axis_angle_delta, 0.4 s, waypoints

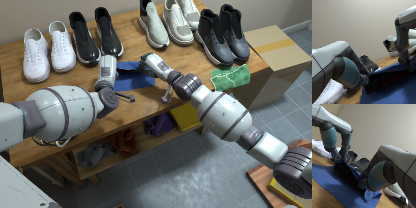R 786 -16 803, 69 27 -67, 65 16 74, 0, tips 21 47 155, 30 62 155, 6 60 154. L 827 99 824, 67 -25 -69, -66 21 -72, 0, tips 22 -48 154, 30 -64 155, 6 -60 154. Base. Camera 169 220 1495, 50 -25 -83, -43 -90 1

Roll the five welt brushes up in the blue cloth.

right position: 0.0 0.0 0.0; rotation: -0.09 0.19 0.98 0.6; thumb: 0.1 1.4 -0.4; index: -0.1 -0.5 -0.2; middle: 0.0 -0.2 -0.1
left position: 0.2 0.0 0.0; rotation: -0.51 -0.50 0.70 0.6; gripper: 0.0; thumb: 0.1 -1.2 -0.4; index: -0.1 0.8 -0.3; middle: 0.0 0.3 -0.1
base: 0.0 0.0 0.0
